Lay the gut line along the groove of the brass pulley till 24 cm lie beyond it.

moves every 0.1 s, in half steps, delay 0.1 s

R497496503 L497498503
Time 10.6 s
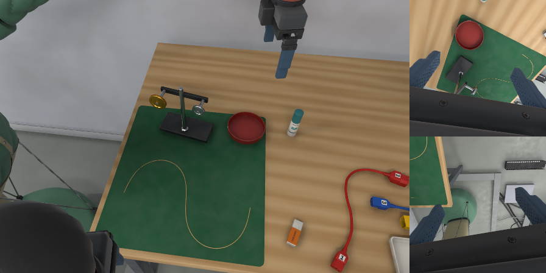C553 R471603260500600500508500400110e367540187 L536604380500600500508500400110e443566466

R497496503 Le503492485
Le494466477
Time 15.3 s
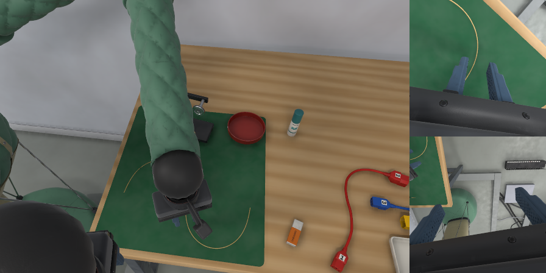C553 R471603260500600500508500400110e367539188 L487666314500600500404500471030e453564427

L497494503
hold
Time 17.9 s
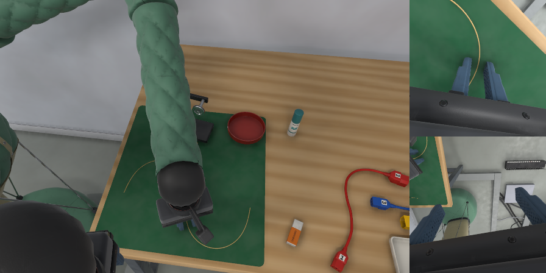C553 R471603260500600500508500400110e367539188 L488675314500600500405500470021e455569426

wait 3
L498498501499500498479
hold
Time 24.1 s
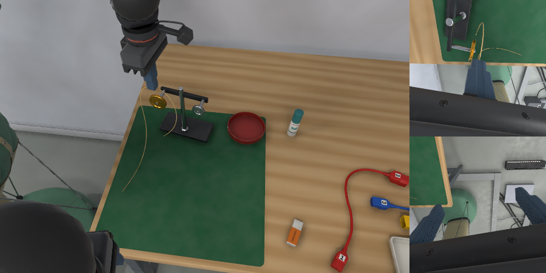C553 R471603260500600500508500400110e367540188 L469620374500600500468500405000e410532482

hold
hold
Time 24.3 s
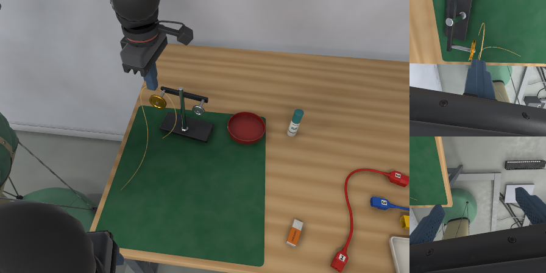C553 R471603260500600500508500400110e367540188 L469620374500600500468500405000e410532482

hold
hold
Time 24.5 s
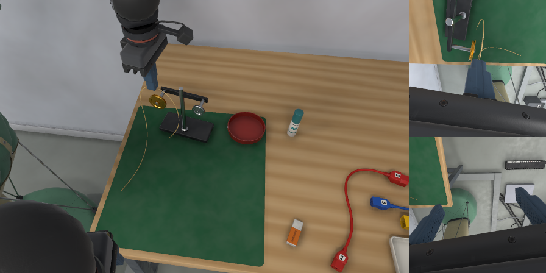C553 R471603260500600500508500400110e367540188 L469620374500600500468500405000e410532482

hold
hold
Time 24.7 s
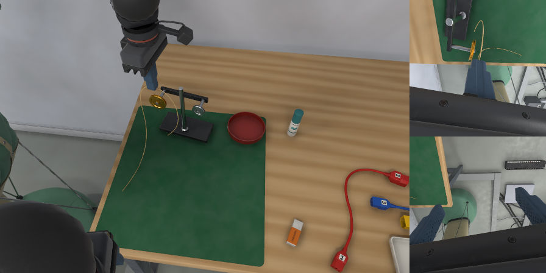C553 R471603260500600500508500400110e367540188 L469620374500600500468500405000e410532482

hold
hold
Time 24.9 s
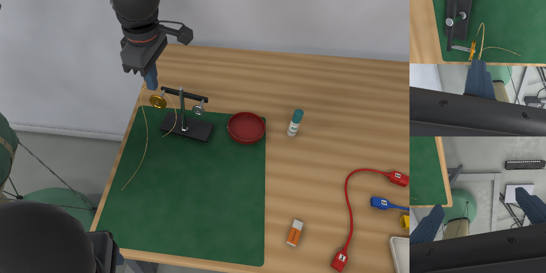C553 R471603260500600500508500400110e367540188 L469620374500600500468500405000e410532482

hold
hold
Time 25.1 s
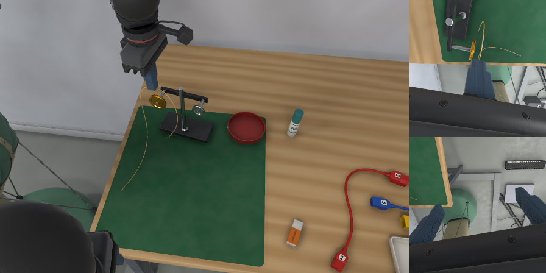C553 R471603260500600500508500400110e367540188 L469620374500600500468500405000e410532482

hold
hold
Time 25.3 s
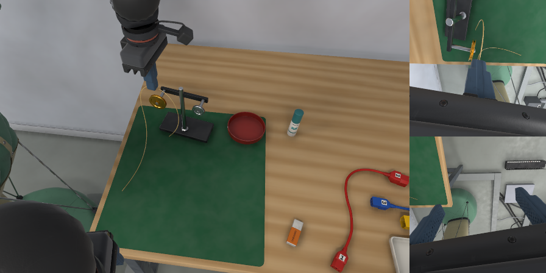C553 R471603260500600500508500400110e367540188 L469620374500600500468500405000e410532482

hold
hold
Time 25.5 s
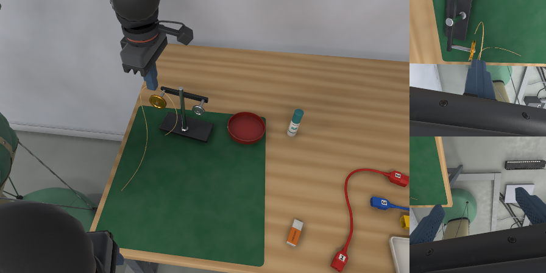C553 R471603260500600500508500400110e367540188 L469620374500600500468500405000e410532482

hold
hold
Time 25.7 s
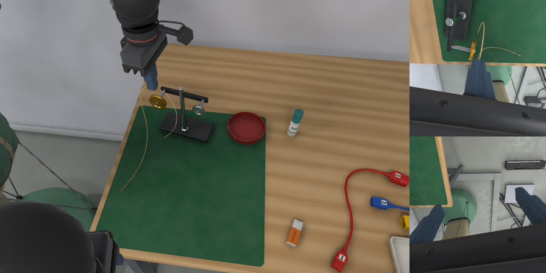C553 R471603260500600500508500400110e367540188 L469620374500600500468500405000e410532482

hold
hold
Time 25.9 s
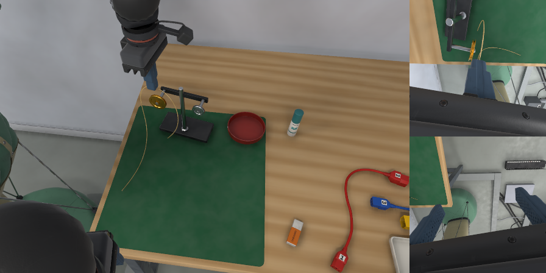C553 R471603260500600500508500400110e367540188 L469620374500600500468500405000e410532482

hold
hold
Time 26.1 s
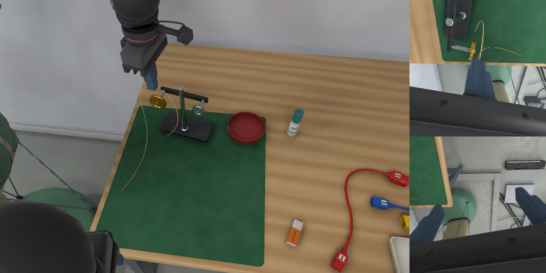C553 R471603260500600500508500400110e367540188 L469620374500600500468500405000e410532482

hold
hold
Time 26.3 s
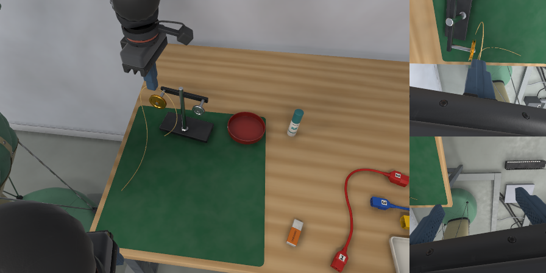C553 R471603260500600500508500400110e367540188 L469620374500600500468500405000e410532482

hold
hold
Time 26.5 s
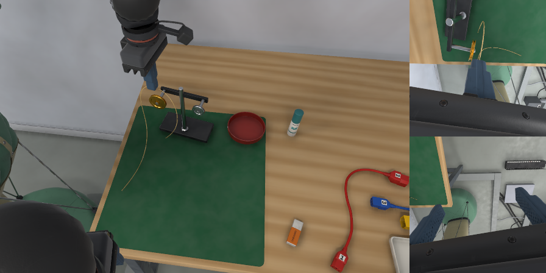C553 R471603260500600500508500400110e367540188 L469620374500600500468500405000e410532482

hold
hold
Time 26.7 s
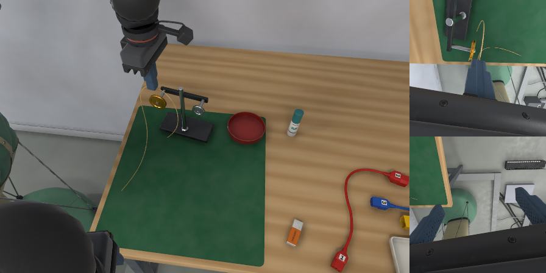C553 R471603260500600500508500400110e367540188 L469620374500600500468500405000e410532482

L500502503499504498500
L501506504499510498500
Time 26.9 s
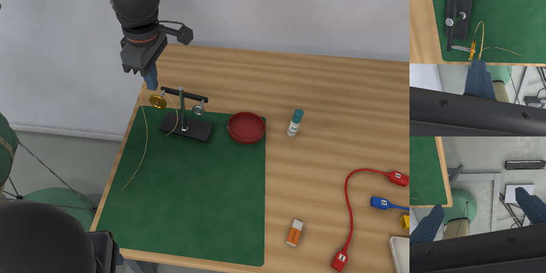C553 R471603260500600500508500400110e367540188 L469620374500600500467500405000e410532482

L502514509500516500500
L506520511500522500500
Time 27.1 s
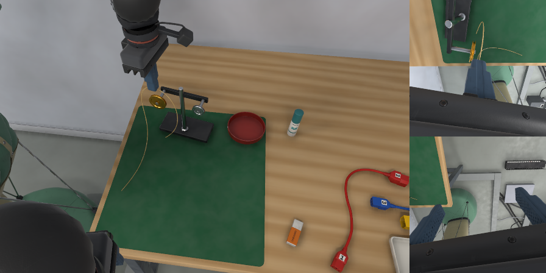C553 R471603260500600500508500400110e367540188 L469621375500600500463500407000e410533482

L506524511500522500500
L504522507500516500500
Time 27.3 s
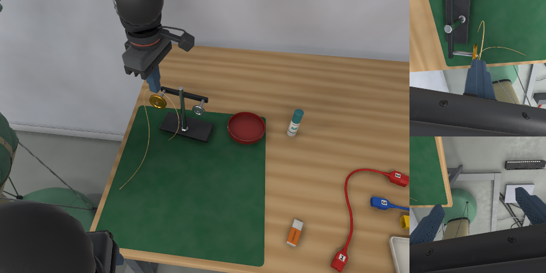C553 R471603260500600500508500400110e367540188 L470624376500600500456500410000e412535483

L503518503500508500500
L502514499500504500500e517508489
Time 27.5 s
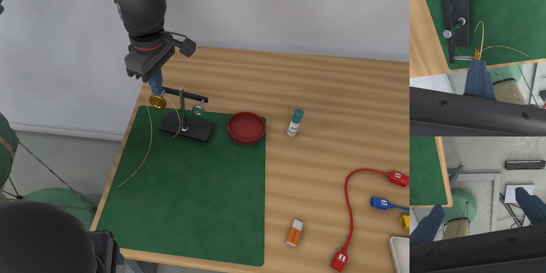C553 R471603260500600500508500400110e367540188 L471626376500600500452500413000e413538484

L502512499501502502500
L504508499502500506500
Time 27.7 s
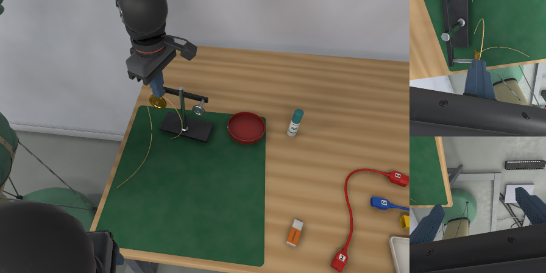C553 R471603260500600500508500400110e367540187 L471628376500600500451500413000e414538484

L507506499504500515500
L510504500507500521500
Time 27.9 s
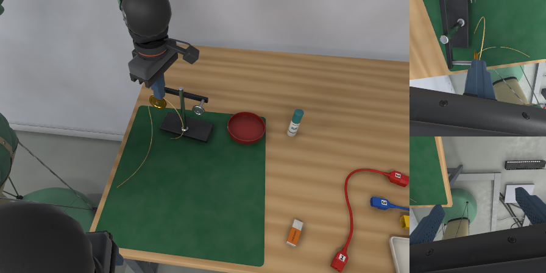C553 R471603260500600500508500400110e367540187 L472629375497600501451499413000e415538483

L509504498509500526500
L506504498510500528500e546518455
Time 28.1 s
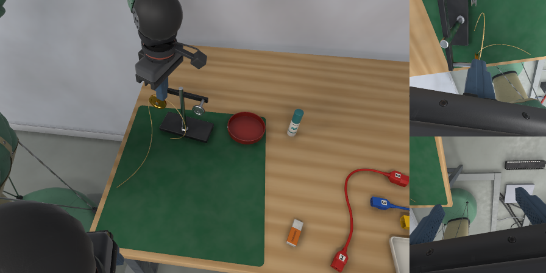C553 R471603260500600500508500400110e367540188 L473629375489599504451498413000e418540480

L506504498511500529500
L504504499511500529500
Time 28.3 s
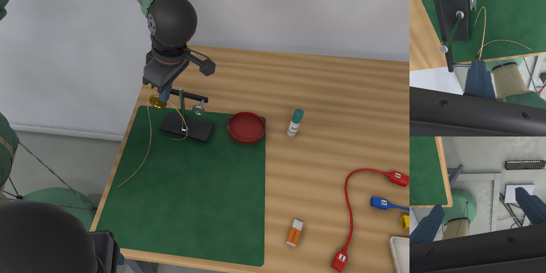C553 R471603260500600500508500400110e367540188 L474630375478597507451496413000e422542477

L503504500508500525500
L501502502506500516500
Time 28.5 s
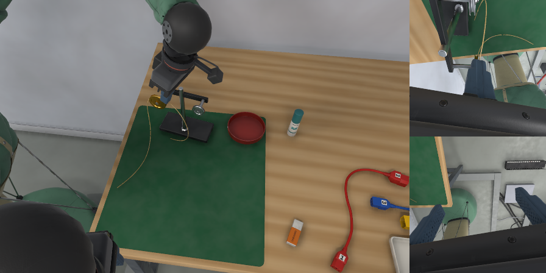C553 R471603260500600500508500400110e367540187 L475631374468594511452494413000e426543473

hold
L497496503501500502500
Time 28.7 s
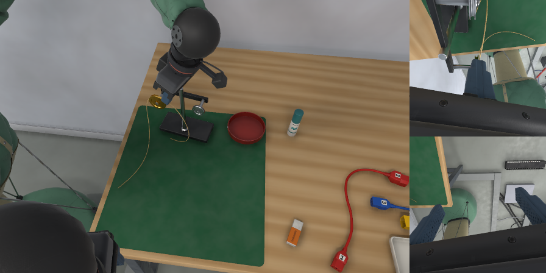C553 R471603260500600500508500400110e367540188 L475631375463592513452493413000e429545471

hold
hold
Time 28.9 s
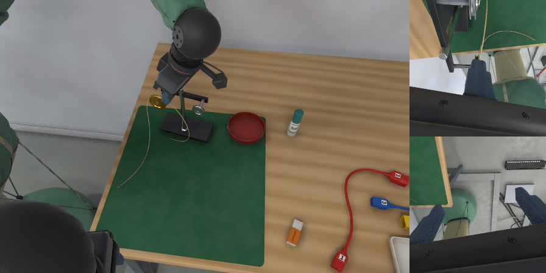C553 R471603260500600500508500400110e367540187 L475631375463592513452493413000e429545470

hold
L498498501500500500518
hold
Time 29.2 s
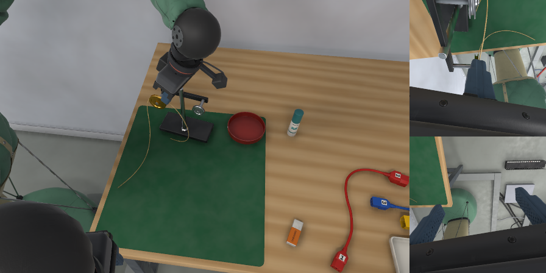C553 R471603260500600500508500400110e367540187 L475631375463592513452493413000e429545470

hold
hold
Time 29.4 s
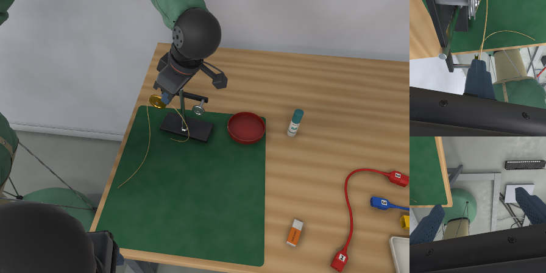C553 R471603260500600500508500400110e367540187 L475631375463592513452493413000e429545470

hold
hold
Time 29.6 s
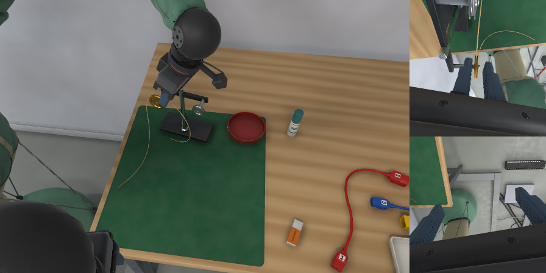C553 R471603260500600500508500400110e367540188 L475631375463592513452493413018e429545470

L498496501
L501490502
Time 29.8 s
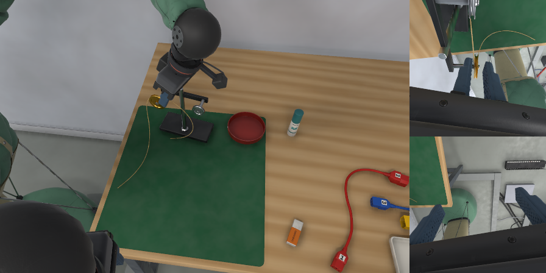C553 R471603260500600500508500400110e367540188 L475631375463592513452493413018e429545470

L504480499500500500503e506498485
L506470495499500498500e503492485
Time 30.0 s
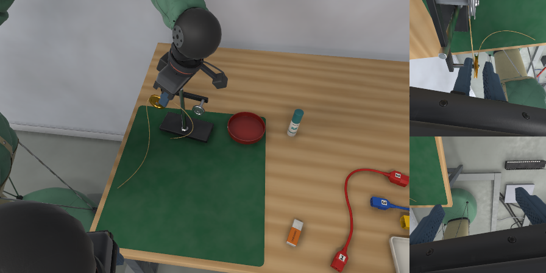C553 R471603260500600500508500400110e367540187 L475631374463592513452493413018e429545470

L503464487498498494510e500488484
L493462479497494490500e494484487
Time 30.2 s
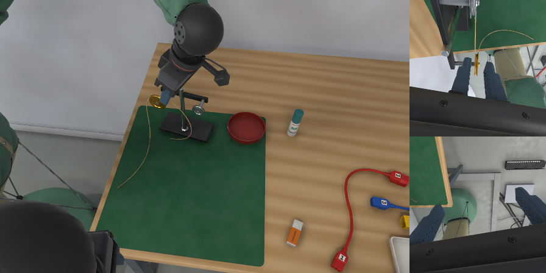C553 R471603260500600500508500400110e367540187 L476628374464592513452493413021e428543469

L482466468496492483506e487476487
L467470457494488477500e480468488
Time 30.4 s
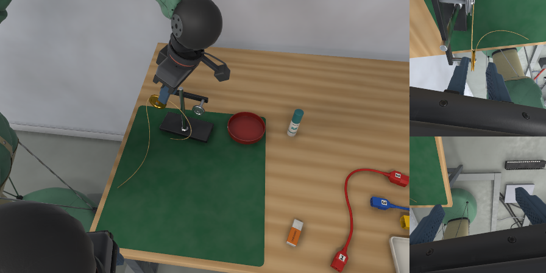C553 R471603260500600500508500400110e367540187 L476624372466594511453494412028e427541469

L458474449493486472506
L454476447493486469500
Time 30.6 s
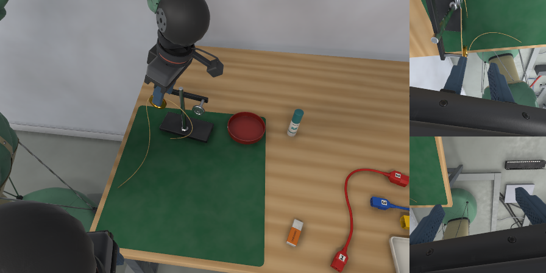C553 R471603260500600500508500400110e367540187 L473622367474596508456496410034e424537468

L455480449493486469500
L462482457491488474500e472462482
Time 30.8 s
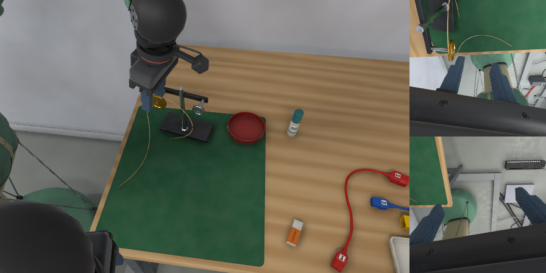C553 R471603260500600500508500400110e367540187 L469619362484599505461498408040e420532467

L469486469493492479500
L478488479496494485500
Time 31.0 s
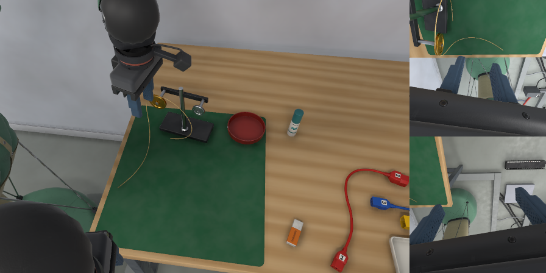C553 R471603260500600500508500400110e367540188 L465618357493600502465500406040e416528466

L487494487496496493500
L495496497
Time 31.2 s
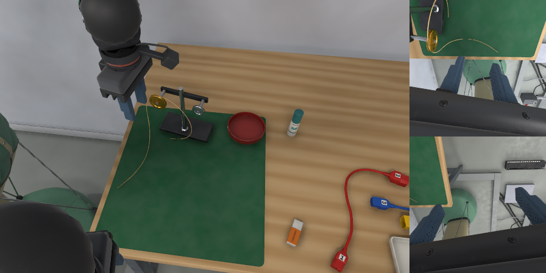C553 R471603260500600500508500400110e367540188 L462617354499600501467500406040e413525465

hold
hold
